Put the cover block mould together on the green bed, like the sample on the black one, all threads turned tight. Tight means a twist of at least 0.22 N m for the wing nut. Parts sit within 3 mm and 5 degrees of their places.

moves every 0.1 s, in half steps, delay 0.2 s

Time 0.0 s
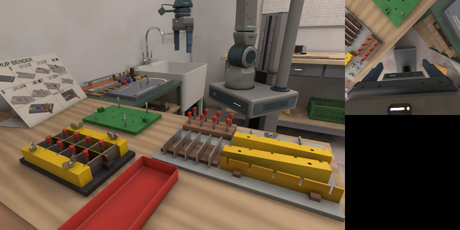C523 R510523469500600500461501592110e585440509

hold
B501500503
B503500512
B507500526
B511500541
R499500497 B514501552
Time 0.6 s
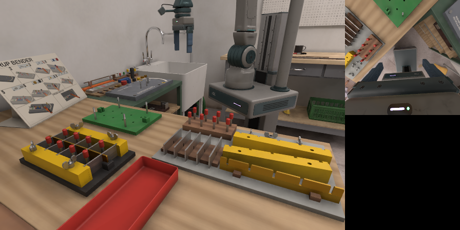C523 R511523466500600499459501591110e584440508

B517501562
R501500498 B519501569
B520501575
B521502580
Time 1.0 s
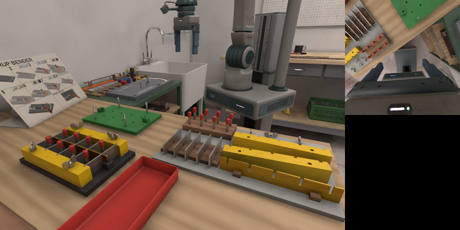C523 R514523448500600499444501583110e580440502

B522502583
R501500498 B523502583
B522502578
B520502574
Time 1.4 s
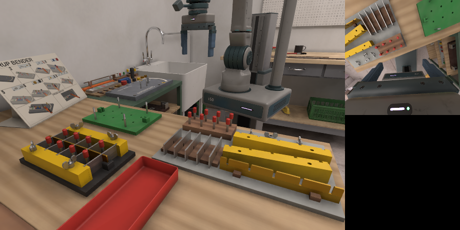C523 R525523425500600500427501568110e576440493

B518501567
B516501558
R499500502 B513501548
B510501537
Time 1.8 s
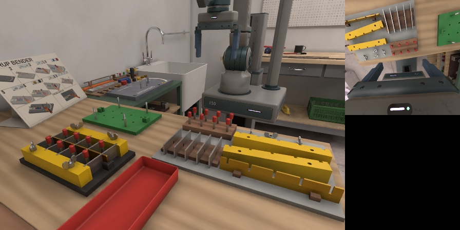C523 R537523408500600500415500552110e574440485

B507501523
B503500510
R497500501
hold
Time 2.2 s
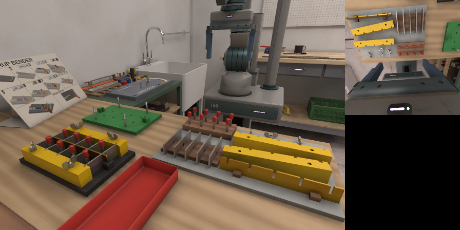C523 R543523402500600500411500546110e574440481

hold
hold
hold
hold
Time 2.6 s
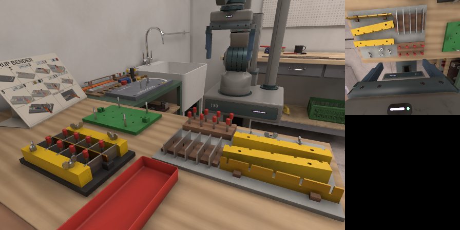C523 R542523403500600500411501546110e574440481

R504508486500502500460
R508518469500508500460
R512528453500518500460
R515532445500530500460
R516532443500538500462
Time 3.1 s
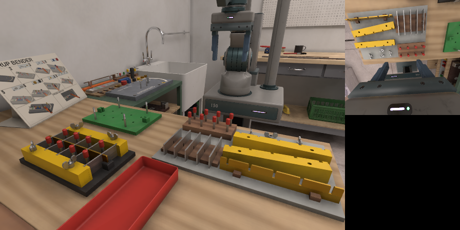C523 R544526399500600500413501549070e572440476

R515530445500540500500
R515530445499540502500
R514530447499540502500
R515530448498540499500
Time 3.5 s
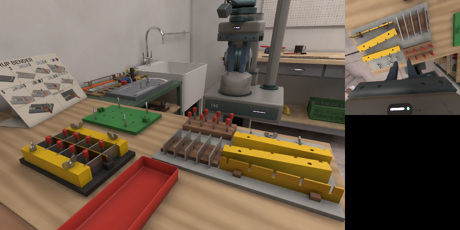C523 R547532387500600500429500570024e570442465

R514530449498540499500
R512530448500542500500
R514530447500540500500
R514530447499540502500
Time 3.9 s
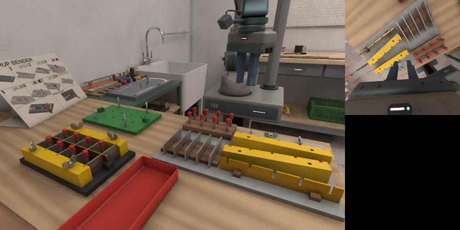C523 R550538377500600500452500588024e568445454

R515528448499540502500
R515528448497540501500
R514530447498540499500
R514530449500540500500
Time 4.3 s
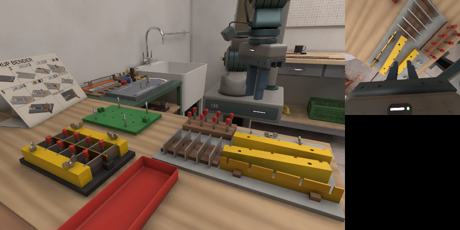C523 R553544366500600500479500598024e568449443

R514532449500540500500
R513534451500540500500
R512536453497540501500
R512538453497540501500
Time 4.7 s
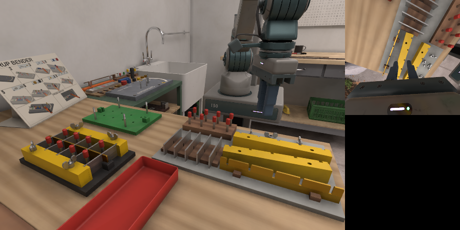C523 R556551355500600500507500600024e570456432

R512542456500540500500
R510552459500538500500
R509562465500532500500
R507558478497520501500
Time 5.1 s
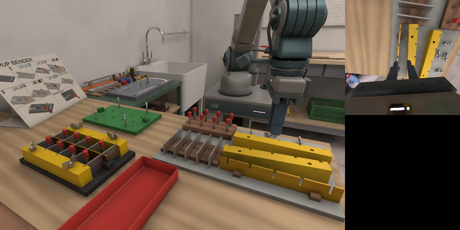C523 R559561345500600501538499592024e572463422

R501548491
R500528500
R500512500500500500500
hold
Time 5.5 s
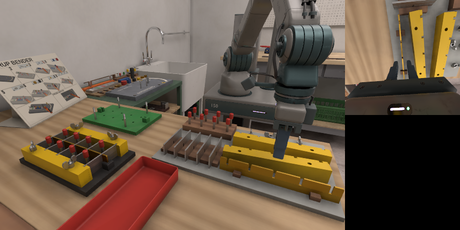C523 R560571342500600500547500588024e573468417

hold
hold
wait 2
R500514500
R500530500
